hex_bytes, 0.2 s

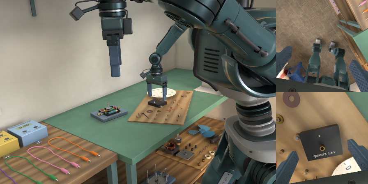R 76 515 1443, 0 100 0, -70 0 71, 94. L -63 161 694, 0 100 0, -3 0 100, 110. Base. Camera 571, -2 32 95, 100 5 0

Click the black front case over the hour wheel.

80C80385C800800800250800800800800800800000800800800
